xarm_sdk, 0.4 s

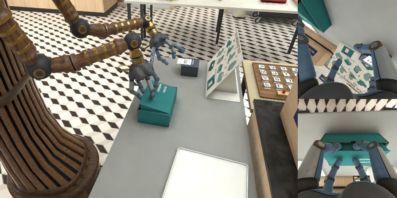R 634 -26 118, 22 -5 -97, 83 53 16, 58, tips 0 -40 179, 38 -1 180, 0 38 179, -39 1 180. L 767 310 135, 53 -56 -64, -46 44 -77, 61, tips 0 41 179, 146 0 157, 0 -40 179, -146 0 158. Base. Camera 664 -1034 841, -2 80 -60, 100 2 0
right.set_servo_cartesian([634.2, -26.2, 117.7, 170.7, 9.4, 121.1])
right.set_gripper_position(254)
right.move_thumb(0.0, -39.6, 179.1)
right.move_index(38.3, -0.9, 179.8)
right.move_middle(-0.2, 38.3, 178.8)
right.move_ring(-39.5, 0.6, 179.5)
left.set_servo_cartesian([767.2, 310.3, 134.8, -129.8, -1.4, -135.7])
left.set_gripper_position(267)
left.move_thumb(0.0, 40.7, 178.8)
left.move_index(146.4, 0.2, 157.2)
left.move_middle(0.3, -40.2, 179.1)
left.move_ring(-145.5, -0.1, 157.8)
base.move(0.0, 0.0, 0.0)

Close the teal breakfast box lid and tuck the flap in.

right.set_servo_cartesian([631.5, -25.8, 104.3, 179.7, 0.3, 122.1])
right.set_gripper_position(228)
right.move_thumb(0.0, -37.7, 178.4)
right.move_index(31.9, 3.1, 176.6)
right.move_middle(1.5, 36.1, 178.0)
right.move_ring(-36.3, -2.5, 178.2)
left.set_servo_cartesian([777.8, 372.3, 129.0, -131.4, -0.7, -114.2])
left.set_gripper_position(266)
left.move_thumb(0.0, 40.6, 179.0)
left.move_index(147.0, 0.2, 156.8)
left.move_middle(0.3, -40.6, 179.2)
base.move(-0.1, 0.1, 0.0)
